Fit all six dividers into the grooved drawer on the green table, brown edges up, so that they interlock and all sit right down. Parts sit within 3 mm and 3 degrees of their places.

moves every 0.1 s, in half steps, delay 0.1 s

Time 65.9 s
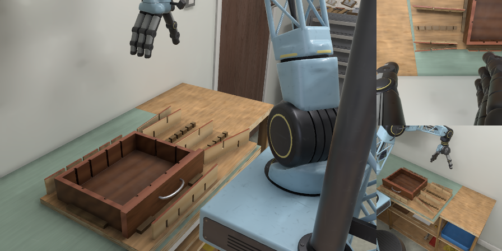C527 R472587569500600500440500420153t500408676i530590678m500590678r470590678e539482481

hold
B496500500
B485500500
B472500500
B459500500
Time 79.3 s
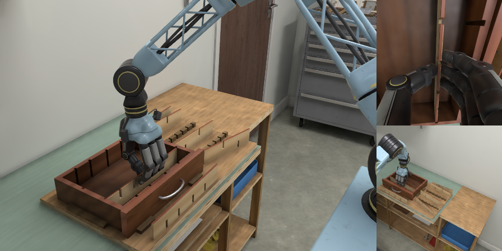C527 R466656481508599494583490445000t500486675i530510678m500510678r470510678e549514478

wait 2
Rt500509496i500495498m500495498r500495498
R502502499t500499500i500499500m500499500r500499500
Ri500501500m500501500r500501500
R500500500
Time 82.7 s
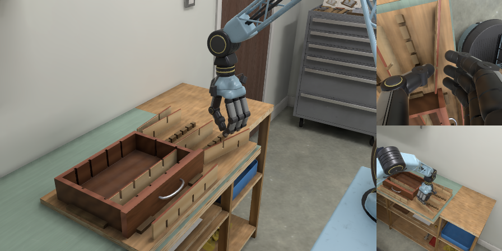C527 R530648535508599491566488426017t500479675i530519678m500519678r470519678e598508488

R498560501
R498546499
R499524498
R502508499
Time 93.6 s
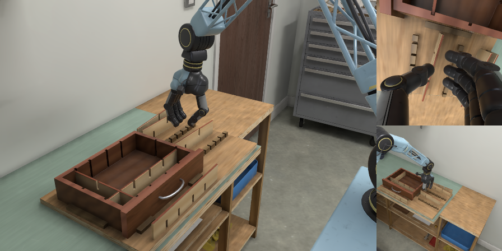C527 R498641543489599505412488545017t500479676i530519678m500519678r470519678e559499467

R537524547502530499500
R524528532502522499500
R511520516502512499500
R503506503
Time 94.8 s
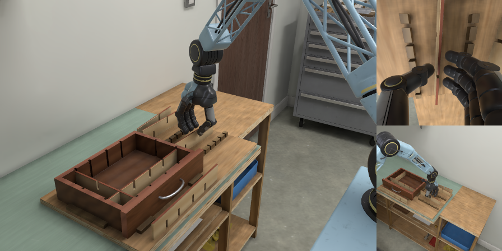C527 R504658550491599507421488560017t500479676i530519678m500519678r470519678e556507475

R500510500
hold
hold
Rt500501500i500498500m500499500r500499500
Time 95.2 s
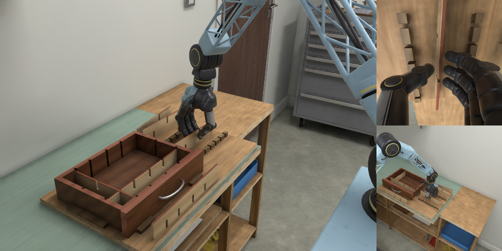C527 R504658550491599507421488560017t500479676i530518678m500518678r470518678e555508476

Rt500504500i500495500m500495500r500496500
hold
Rt500504500i500495500m500495500r500496500
Rt500504500i500495500m500495500r500496500
Rt500504500i500495500m500495500r500496500
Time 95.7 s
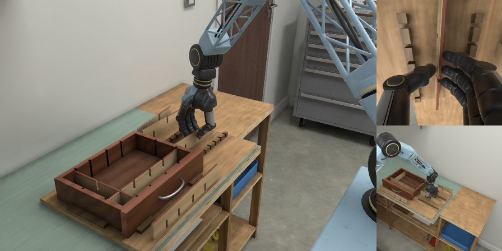C527 R504658550491599507421488560007t500483675i530513678m500513678r470514678e555508476

Rt500504500i500495500m500495500r500496500
Rt500499500i500498500m500495500r500496500
Ri500500499m500500499r500496500
Rt500501499i500499499m500499499r500499500
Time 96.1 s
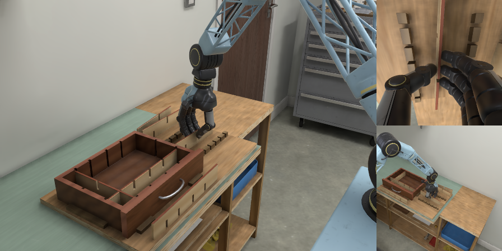C527 R504658550491599507421488560004t500483676i530510678m500510679r470510678e555508476

Rt500509497i500495498m500496498r500498499
Rt500516494i500492497m500492497r500495497
R500494500t500520491i500489496m500489496r500492496
R500468500r500491496
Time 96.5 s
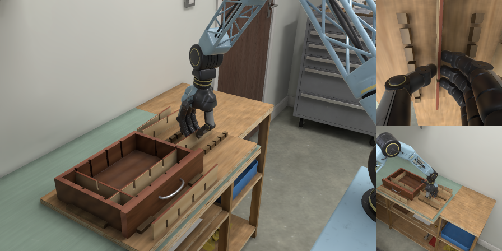C527 R504658550491599507421488560001t500485675i530509678m500509678r470510678e555508475

R500438500t500518492
R500412500
R497400497
R487412483498488501500
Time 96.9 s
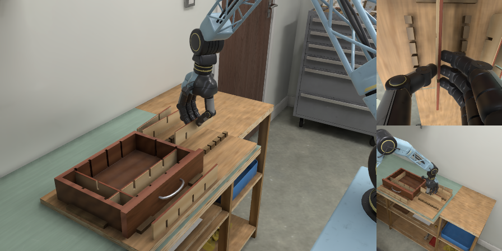C527 R504641550490599508421488560000t500486675i530509678m500509678r470510678e559500468

R473436466498474501500
R464468455498466501500
R455486447498462501500
R454498443498462499500
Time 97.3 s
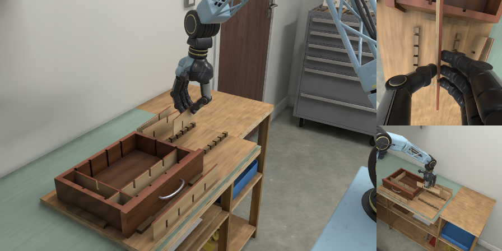C527 R496632541488599504409488540000t500486675i530509678m500509678r470510678e562495463

R452500443498462501500
R451500441498462501500
R454498443498462501500
R452500443498462501500
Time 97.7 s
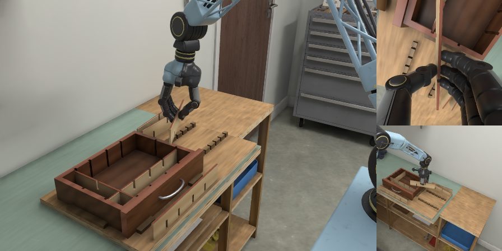C527 R485632526488599499401488508000t500486675i530509678m500509678r470510678e560495462

R452500443498462501500
R451500441498462501500
R454500443498462501500
R454500443498464501500
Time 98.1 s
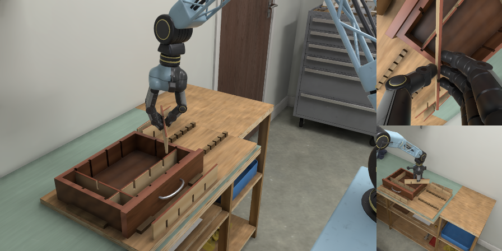C527 R474632514489599495403488480000t500486675i530509678m500509678r470510678e558495461

R452500443498464501500
R451500441498462501500
R451498441498462501500
R452498443500462500500
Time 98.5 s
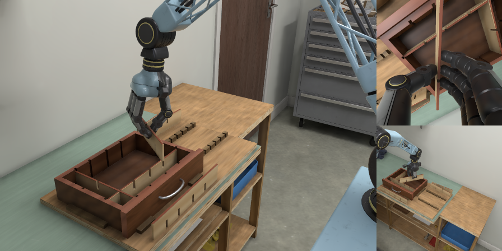C527 R464632501491599491412488453000t500486675i530509678m500509678r470510678e554497460

R452498443499462498500
R451500441498464499500
R452502443498464501500
R452504443498462501500
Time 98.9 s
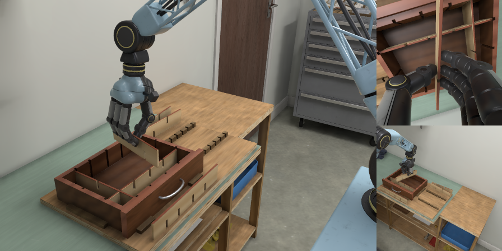C527 R454632490494599489426488433000t500486675i530509678m500509678r470510678e548500460

R454510445500464500500
R465524458500472500500
R475530472500480500500
R490522486498488501500t500517492m500489495
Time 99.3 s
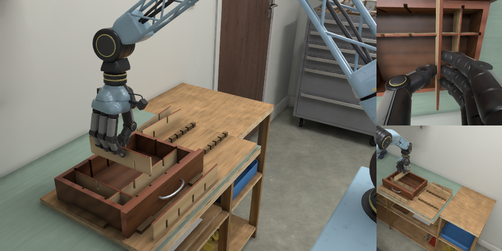C527 R447636480497599488443488419000t500486675i530509678m500509678r470510678e541504461

R497508497
hold
hold
R499500498502502499500
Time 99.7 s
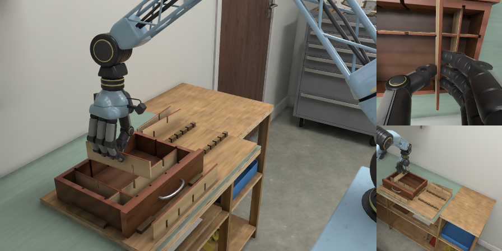C527 R446637480497599487444488418000t500486675i530509678m500509678r470510678e541505462

R499500496503504497500
R499502498
R500508500
R502512499
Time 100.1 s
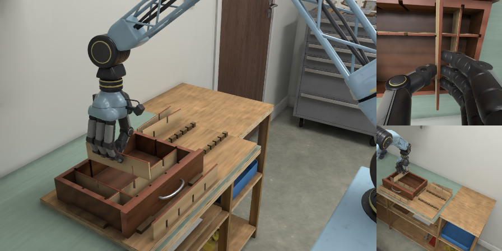C527 R446638480498599488443489418000t500486675i530509678m500509678r470510678e540505461

R499514498
R496514501
R497514503
R500516500503500503500
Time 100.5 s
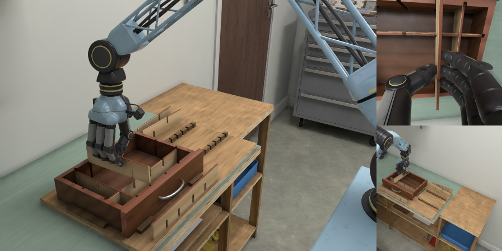C527 R446642480498599488443489418000t500486675i530509678m500509678r470510678e538507462

R505514496504500507500
R505506496504500507500
hold
R500500500
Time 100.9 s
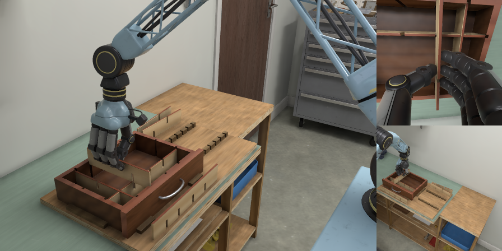C527 R446643479494599491443489418000t500486675i530509678m500509678r470510677e540505461

hold
R501502502
R500512500
R502526499501500502500
R502536499
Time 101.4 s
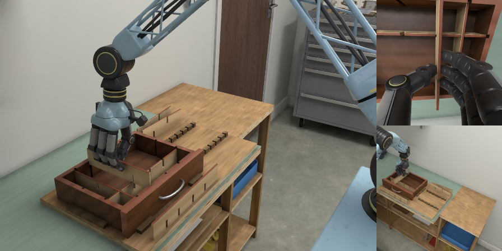C527 R446645479494599491443489418000t500486675i530509678m500509678r470510677e539507461

R500536500
R500536500
R500534500
R502526499
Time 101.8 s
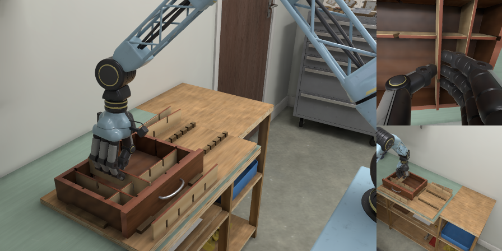C527 R446654479494599491444489418000t500486675i530509678m500509678r470510677e536510463

R502516499
R500508500
R500504500t500516493i500489495m500488495
hold
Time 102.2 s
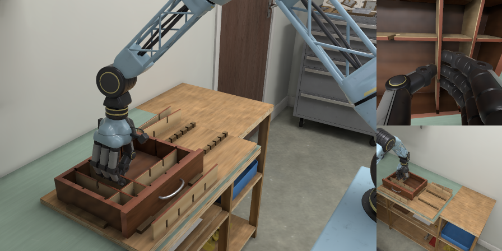C527 R446656479494599491443489418002t500485676i530509678m500509678r470510678e535511464

hold
Rt500508497i500495498m500494498r500496498
R500502500t500501500i500500501m500499500r500499500
R500500500t500499500i500501500m500501500r500501500
Ri500501500
R501500502t500499499i500501499m500501499r500501499
R501492502m500501500r500501500
R500466500t500497500i500504500m500504500r500504500
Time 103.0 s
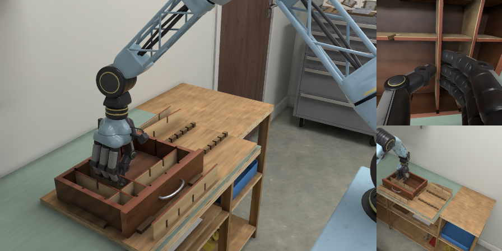C527 R446656480494599491444489418005t500483675i530511678m500511678r470512677e536511464

R501440504500504500500t500497500
R505432524501516498500
R510442549503528497500t500499500i500504500m500503500r500502500
R513464573503534497500r500502500
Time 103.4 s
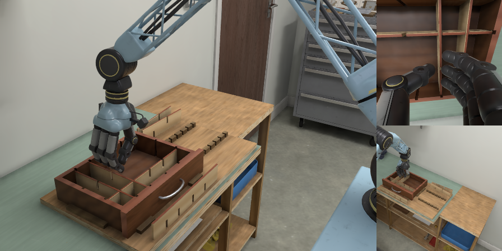C527 R447643485494600493434491425011t500480675i530514678m500515678r470515678e540505460

R517484587503538497500m500502500
R517496593503538495500
R517498593503536495500
R517500593503536495500
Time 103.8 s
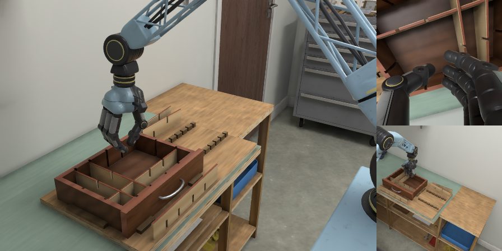C527 R451641504495600497416494446013t500480675i530517678m500516678r470517678e540507463

R517502593503536497500
R517500591503536497500
R517500593503538495500
R517500593503538495500
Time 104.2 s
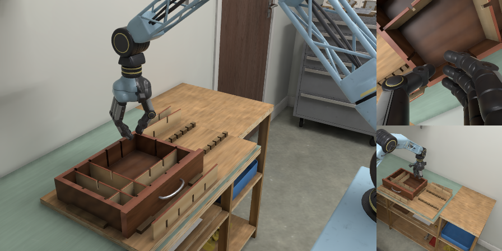C527 R455640525498600499404498472013t500480675i530517678m500517678r470517678e538513468

R517502591503536495500
R517498593503536495500
R517500593501536496500
R517502593501536496500
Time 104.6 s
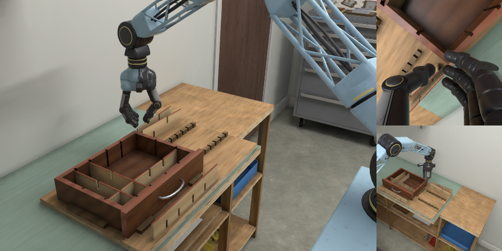C527 R459640545501600499400501499013t500480675i530517678m500517678r470517678e535522475

R517502593501536496500
R517500593501536496500
R517502593501536496500
R517506593501536496500
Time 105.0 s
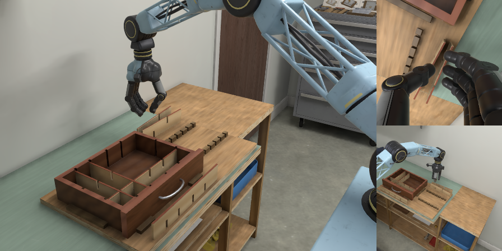C527 R462641565505600498404505527013t500480675i530517678m500517678r470517678e532536484

R517514587501536496500
R513526565499530496500
R508530541499522498500
R502520520
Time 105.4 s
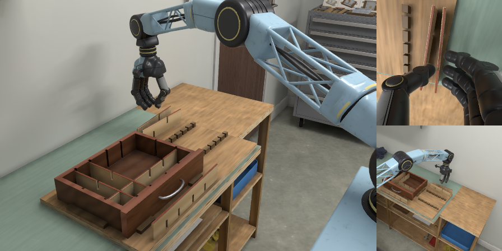C527 R465645580507600496412508547013t500480675i530517678m500517678r470517678e530555492

R502506506
R500500500502500499500
hold
R499502498500500500500
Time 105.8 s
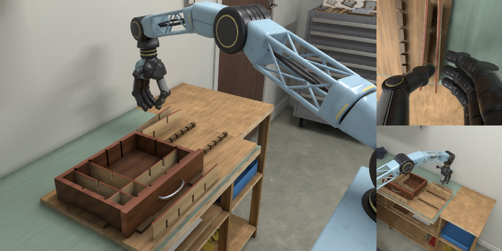C527 R465646581507600496413508549013t500480675i530517678m500517678r470517678e529556493

R502504499
R500520500
R498538501
R498538499
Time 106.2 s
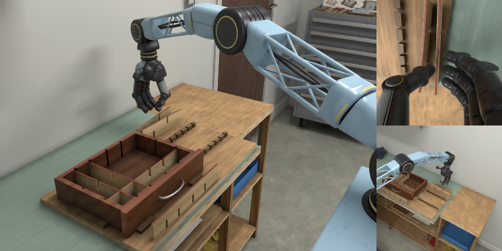C527 R465652581507600496413508548013t500480675i530517678m500517678r470517678e529558493

R498524501500502500500
R500512500
R500508500
R500506500
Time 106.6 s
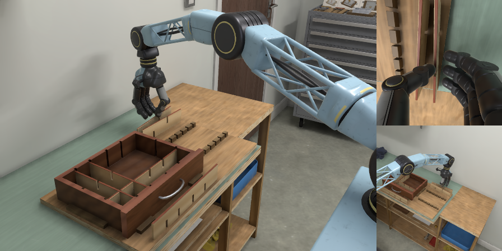C527 R465654581507600496413508549013t500480675i530517678m500517678r470517678e529560494

R498508501
R498518501
R500524500
R500516500
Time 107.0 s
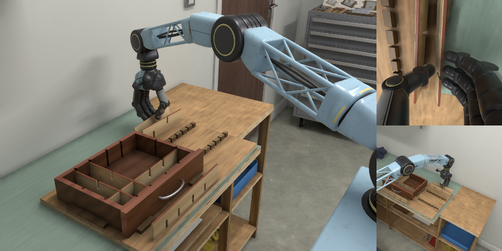C527 R465658581507600496413508549013t500480675i530517678m500517678r470517678e528562494

hold
hold
hold
Rt500501500i500499500m500498500r500499500
Rt500504500i500496500m500495500r500496500
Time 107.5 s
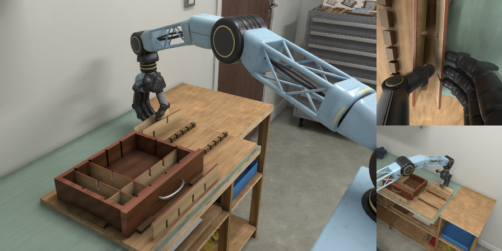C527 R465658581507600496413508549013t500480675i530517678m500516678r470517678e528563494

hold
Rt500504500i500496500m500495500r500496500
Rt500504500i500495500m500495500r500496500
Rt500504500m500495500r500496500
